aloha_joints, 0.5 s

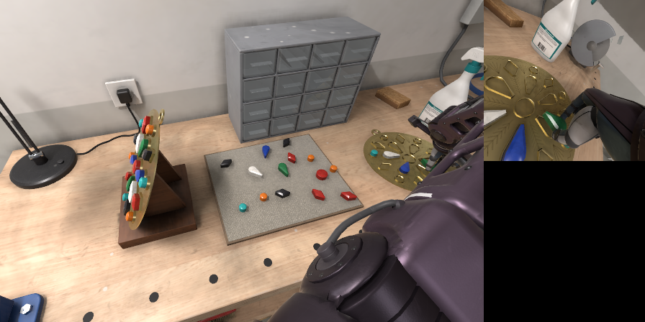R joints 24 110 -92 69 90 -31 94, 73 -752 920, 0 0 -100, -40 -92 0, 10, tips 12 23 105, 13 53 105, 6 38 52, -9 36 47, -19 35 43. Torso joints 685. Base. Head -43 46. Camera 108 -59 1408, 51 -47 -72, -68 -73 0
[0.416, 1.914, -1.609, 1.200, 1.570, -0.540, 1.642, 0.13, 0.012, 0.023, 0.105, 0.013, 0.053, 0.105, 0.006, 0.038, 0.052, -0.009, 0.036, 0.047, -0.019, 0.035, 0.043, 0.685, 0.000, 0.000, 0.000, -0.751, 0.805]

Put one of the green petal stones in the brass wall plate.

[0.419, 1.869, -1.648, 1.168, 1.581, -0.504, 1.654, 0.00, 0.014, 0.039, 0.100, 0.015, 0.038, 0.100, 0.006, 0.038, 0.052, -0.009, 0.035, 0.047, -0.018, 0.035, 0.043, 0.685, 0.000, 0.000, 0.001, -0.749, 0.805]
